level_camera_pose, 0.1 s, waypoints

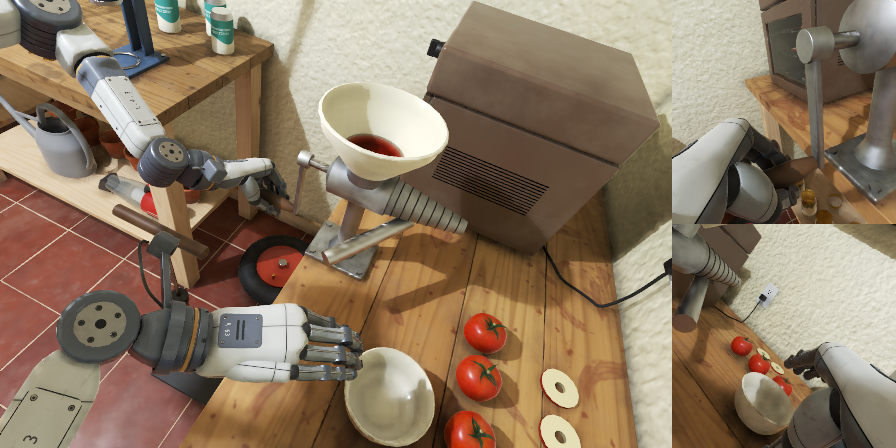R 43 433 173, 54 84 6, 84 -54 9, 96, tips 15 -12 123, 21 105 125, 4 106 125, -12 106 122, -28 104 102. L -18 516 490, 59 80 -11, -52 27 -81, 1, tips 15 -35 123, 22 -54 125, 4 -49 123, -12 -48 121, -28 -50 109. Camera 1421, 13 74 66, 98 -18 0
R511608293554584506584446509096t500500500i500500500m500500500r500500500l500500500 L495629373559580489448527419001t500500500i500500500m500500500r500500500l500500500

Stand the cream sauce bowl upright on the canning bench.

R507605294554584506584446509096i500501500r500501500l500499501 L495629372558581488447526419000t500488496i499510496m500499501
